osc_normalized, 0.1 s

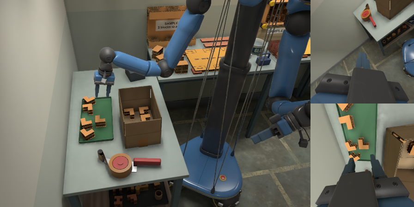R 417 -564 205, 17 -14 -98, -62 75 -22, 45. L 506 189 337, 36 -67 -65, -85 5 -52, 0. Base. Camera 1234 98 1048, -69 -30 -66, -43 90 3

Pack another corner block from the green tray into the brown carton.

[-0.012, -0.111, -0.090, 0.003, 0.008, 0.006, 0.04, 0.000, 0.000, 0.000, 0.000, 0.000, 0.000, 1.00, 0.000, 0.000, 0.000]
